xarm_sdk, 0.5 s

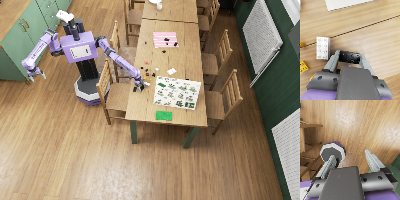R 398 -431 958, 0 0 -100, 0 -100 0, 94. L 680 500 773, 28 21 -94, 60 -80 0, 62. Base. Camera 1845 95 2431, -50 22 -84, 35 94 4
right.set_servo_cartesian([398.3, -431.0, 958.4, -180.0, 0.0, 0.0])
right.set_gripper_position(850)
left.set_servo_cartesian([679.7, 499.7, 772.8, -180.0, -20.2, 37.0])
left.set_gripper_position(563)
base.move(0.0, 0.0, 0.0)

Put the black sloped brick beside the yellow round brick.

right.set_servo_cartesian([398.6, -430.6, 958.6, -180.0, 0.0, 0.0])
left.set_servo_cartesian([680.0, 499.9, 773.6, -180.0, -20.1, 36.7])
left.set_gripper_position(681)
